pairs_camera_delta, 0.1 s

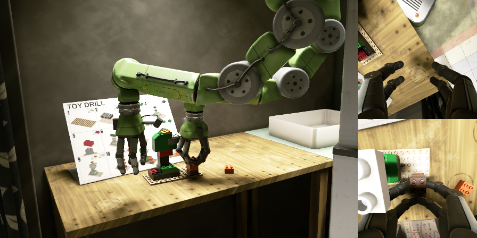R 51 147 1118, -1 96 27, 93 -10 37, 25, tips 19 -18 145, 18 22 146, -18 5 141, -18 -5 141. L -129 131 921, 4 98 20, -14 20 -97, 57, tips 18 37 147, 18 -37 147, -18 -37 146, -18 36 146. Base. Camera 427, -4 -98 -20

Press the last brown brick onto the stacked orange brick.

R: position x=+2 y=+1 z=+0 rotation rx=-0.9 ry=+0.1 rz=-0.9 grip=-15 thumb thumb_x=+0 thumb_y=+25 thumb_z=-11 index index_x=+0 index_y=-38 index_z=-17 middle middle_x=+0 middle_y=-19 middle_z=-11 ring ring_x=+0 ring_y=+19 ring_z=-11 | L: position x=-1 y=+0 z=+1 rotation rx=+0.0 ry=+0.0 rz=-0.1 grip=+1 thumb thumb_x=+0 thumb_y=+0 thumb_z=+0 index index_x=+0 index_y=+0 index_z=+0 middle middle_x=+0 middle_y=+0 middle_z=+0 ring ring_x=+0 ring_y=+0 ring_z=+0 | base forward=+0 left=+0 turn_left=+0.0
